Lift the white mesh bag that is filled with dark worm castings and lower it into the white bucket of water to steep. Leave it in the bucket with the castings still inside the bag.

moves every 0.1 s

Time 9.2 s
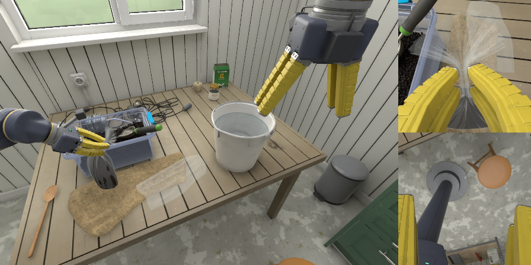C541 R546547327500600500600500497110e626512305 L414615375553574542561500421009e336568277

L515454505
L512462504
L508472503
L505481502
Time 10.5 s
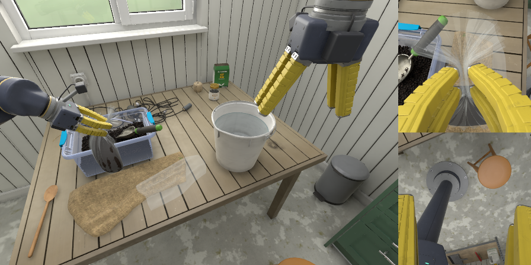C541 R546547327500600500600500497110e626512305 L421596378553574541561500421009e339570285

L516470505
L520462508
L525455509
L528452510
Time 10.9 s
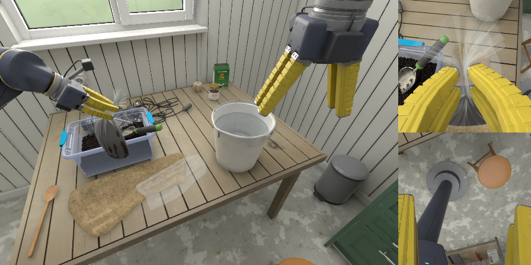C541 R546547327500600500600500497110e626512305 L429583381553574541561500421009e345573297

L532453511
L537458514
L541464516
L546471517
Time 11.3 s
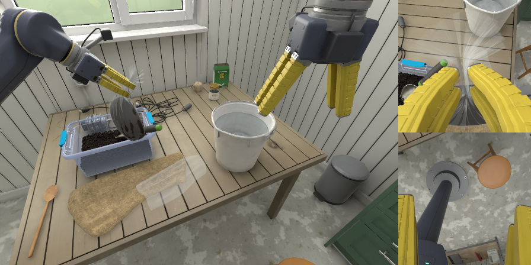C541 R546547327500600500600500497110e626512305 L447564388553574541561500421009e358569316

L549477518500499501500
L551484519
L551490519
L552495519
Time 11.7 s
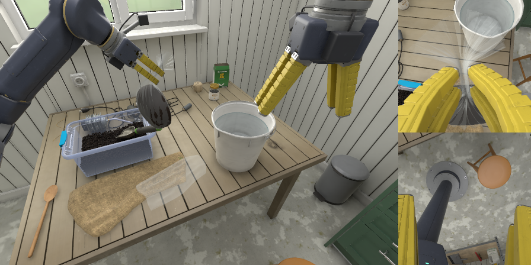C541 R546547327500600500600500497110e626512305 L466559395552575541562500421009e375565334

L552497519e545500530
L553498520e547500527
L553499520e546497524
L552498520
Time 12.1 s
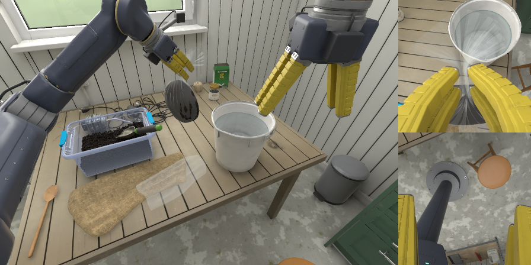C541 R546547327500600500600500497110e626512305 L491559405552575541562500421009e395564346

L552498519
L552498519
L553498520
L553498520
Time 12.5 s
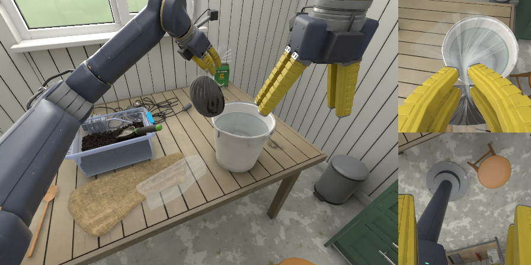C541 R546547327500600500600500497110e626512305 L514560413552575540562499421009e416561353

L552499519
L551500519500500500500
L551503519e554495504
L548509518499500502500
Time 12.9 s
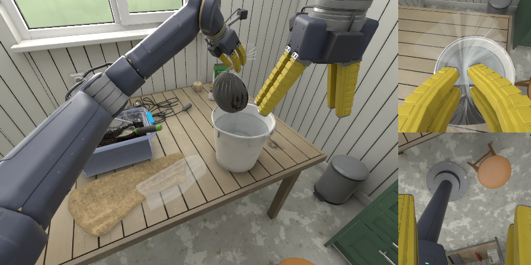C541 R546547327500600500600500497110e626512305 L536561421552576539561499421009e439557356

L544519516498500504500
L534529513497500505500
L525537509496499506500
L513543505495499507500
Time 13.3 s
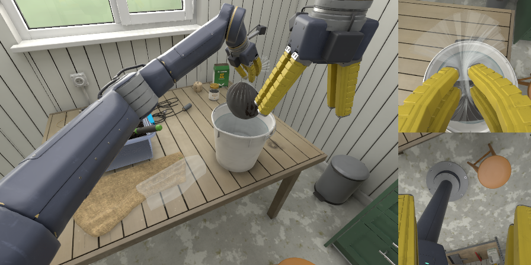C541 R546547327500600500600500497110e626512305 L550575427546582535562499421009e458556355

L505545502495500508500
L499546500494500508500
L498544499494500508500e516514496
L498541498495500508500e516514495
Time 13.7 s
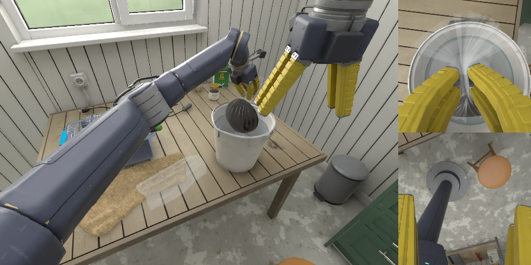C541 R546547327500600500600500497110e626512305 L550593427538588530562500421009e465562353

L498539497495500507500e515511495
L497536498496500507500e513509496
L497535498496500506500e511509496
L498534497497500505500e509506497
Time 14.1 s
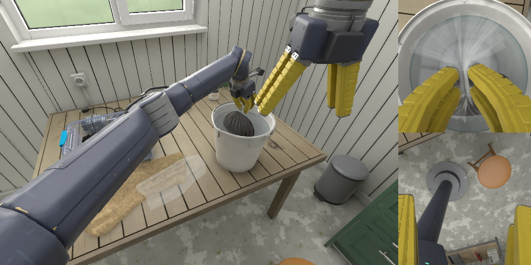C541 R546547327500600500600500497110e626512305 L549609426530592524561500421009e471567351

L498533498497500504500e506506497
L497531498498499504500e507508497
L497530498498499504500
L498525498
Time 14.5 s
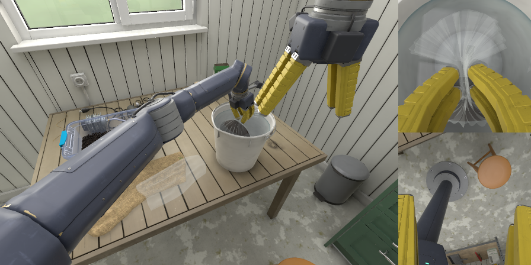C541 R546547327500600500600500497110e626512306 L548623425525595521562502421009e475570350

L498518499499500502500
L499510500
hold
hold
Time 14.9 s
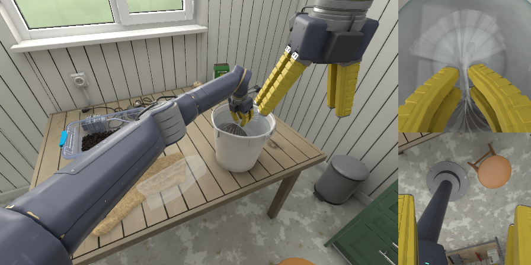C541 R546547327500600500600500497110e626512305 L548627425523595521562502421009e476571349

hold
hold
L500501500500500499540
L499500500500500499540
L499500500500500500540
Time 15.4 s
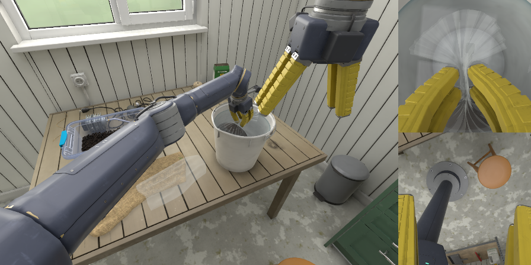C541 R546547327500600500600500497110e626512305 L548627425524595521562502421013e476572349

L500499500500500500540
L501499500500500500540
L500499500500500500540
L500499500500500500540
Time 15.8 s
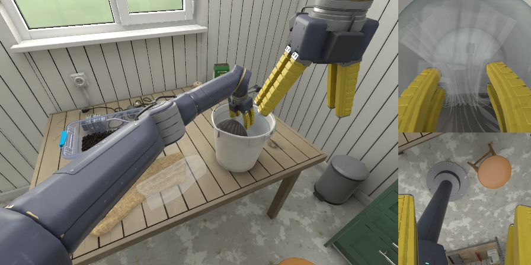C541 R546547327500600500600500497110e626512305 L548626425524595521562502421063e476571349

L500498500500500500540
L499492499500500501540
L499485498499500501500
L498474497498500502500
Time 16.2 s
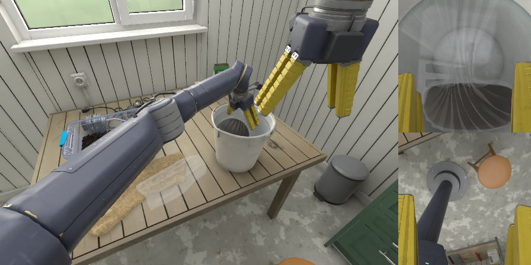C541 R546547327500600500600500497110e626512305 L548622425523595520562502421110e475569350

L496466495497500503500
L494458490497501503500
L491456485497501503500
L487455480497500503500
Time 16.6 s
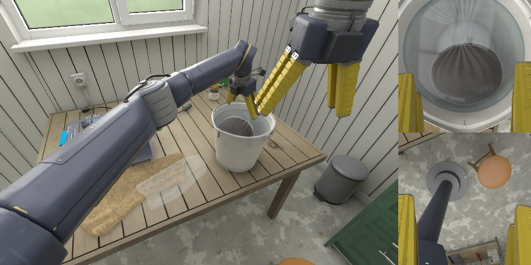C541 R546547327500600500600500497110e626512305 L545604420519597517561502421110e471559352

L486456476497500502500
L485461475497500501500
L486469477497500501500e477486504
L490478482
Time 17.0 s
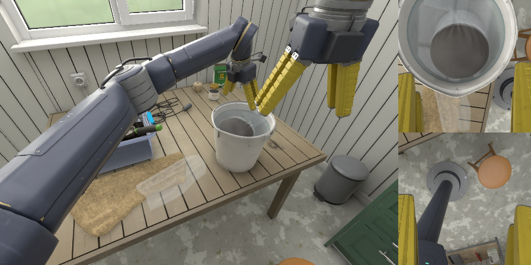C541 R546547327500600500600500497110e626512305 L539589410517597514562501421110e459551355

L494485488
L497492495
L499498498
hold
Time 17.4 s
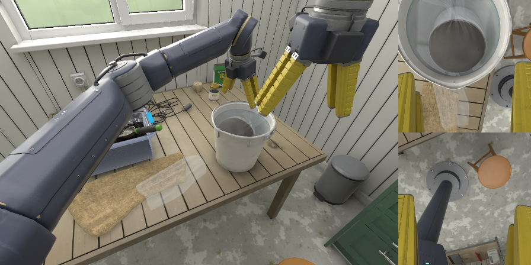C541 R546547327500600500600500497110e626512305 L538586408517598514561500421110e457549355

hold
hold
hold
hold
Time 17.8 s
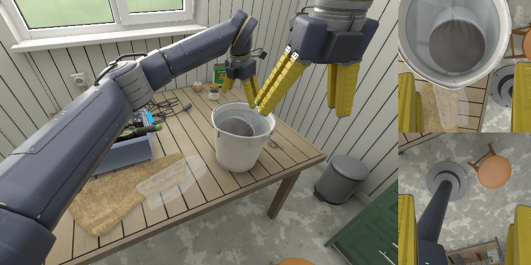C541 R546547327500600500600500497110e626512305 L538586408517598513561500421110e457549355

hold
hold
hold
hold
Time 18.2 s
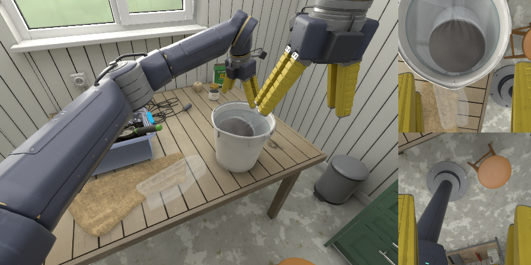C541 R546547327500600500600500497110e626512305 L538586408517598513561500421110e457549355

hold
hold
hold
hold
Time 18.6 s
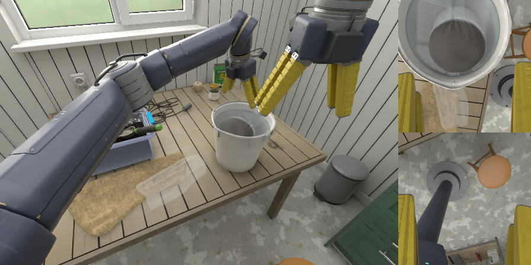C541 R546547327500600500600500497110e626512305 L538586408517598513561500421110e457549355

done
